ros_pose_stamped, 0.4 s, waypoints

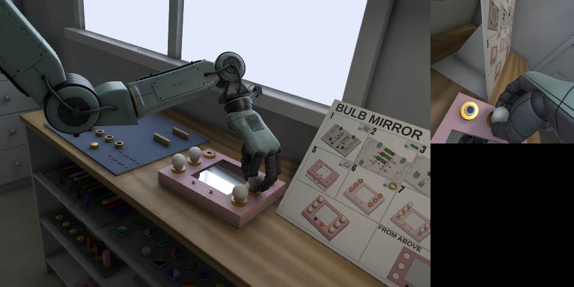R 602 -330 75, 1 0 -100, -19 -98 0, 26, tips 19 32 148, 30 77 150, 8 77 150, -14 52 68. Base. Camera -21 -716 498, 69 58 -43, 67 -74 9
pose: {position: {x: 0.6016, y: -0.3296, z: 0.0749}, orientation: {x: 0.996, y: -0.094, z: 0.003, w: 0.000}}
gripper: {position: 0.0257}
thumb: {thumb_x: 0.0194, thumb_y: 0.0325, thumb_z: 0.1484}
index: {index_x: 0.0304, index_y: 0.0771, index_z: 0.1495}
middle: {middle_x: 0.0079, middle_y: 0.0774, middle_z: 0.1497}
ring: {ring_x: -0.0136, ring_y: 0.0520, ring_z: 0.0675}
base: {forward: 0.0000, left: 0.0000, turn_left: 0.000}

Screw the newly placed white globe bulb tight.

pose: {position: {x: 0.6014, y: -0.3294, z: 0.0759}, orientation: {x: 0.962, y: -0.273, z: -0.001, w: 0.001}}
gripper: {position: 0.0241}
thumb: {thumb_x: 0.0196, thumb_y: 0.0314, thumb_z: 0.1484}
index: {index_x: 0.0297, index_y: 0.0773, index_z: 0.1496}
middle: {middle_x: 0.0080, middle_y: 0.0784, middle_z: 0.1497}
ring: {ring_x: -0.0136, ring_y: 0.0521, ring_z: 0.0676}
